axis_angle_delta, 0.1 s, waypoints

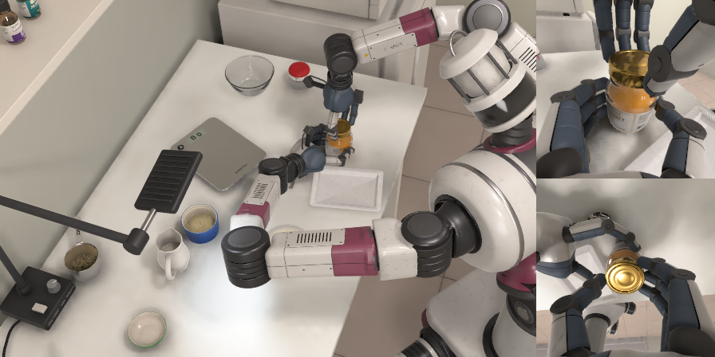R 649 103 105, 0 0 -100, 55 -84 0, 52, tips 0 -36 144, 23 24 146, 0 33 146, -23 26 147. L 653 113 42, 22 -94 -28, -97 -23 0, 61, tips 0 47 145, 23 -31 147, 0 -31 147, -23 -32 147. Camera -317 821 1379, 56 -29 -77, -53 -84 -7

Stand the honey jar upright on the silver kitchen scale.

right position: -0.1 -0.1 -0.1; rotation: 0.00 0.00 -1.00 15.8; gripper: 3.8; thumb: 0.0 3.4 -1.2; index: 0.0 -1.8 -0.6; middle: 0.0 -2.0 -0.4; ring: 0.0 -2.0 -0.6
left position: 0.0 0.0 0.0; gripper: 4.7; thumb: 0.0 -3.9 -1.0; index: 0.0 2.1 -0.6; middle: 0.0 2.1 -0.6; ring: 0.0 2.1 -0.6
